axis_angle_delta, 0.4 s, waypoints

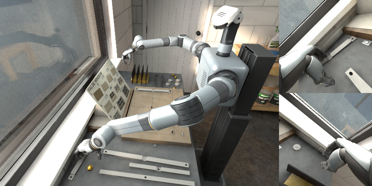R 661 -435 129, 0 1 -100, 100 -1 0, 19, tips 17 29 124, 25 64 125, 6 64 124, -13 40 67. L 692 407 5, 2 0 -100, -98 19 -2, 76, tips 17 0 123, 28 -93 125, 6 -93 125, -17 -93 121. Base. Camera 379 858 718, 11 -81 -57, -99 -13 -1

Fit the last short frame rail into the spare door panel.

right position: 0.0 0.0 0.0; gripper: 1.8; thumb: 0.0 0.0 0.0; index: 0.0 -0.1 -0.1; middle: 0.0 0.0 0.0; ring: 0.0 0.0 0.0
left position: 2.5 0.1 -1.4; rotation: -0.81 0.58 0.02 0.5; gripper: 7.6; thumb: 0.0 0.0 0.0; index: 0.0 0.0 0.0; middle: 0.0 0.0 0.0; ring: 0.0 0.1 0.0
base: 0.0 0.0 0.0
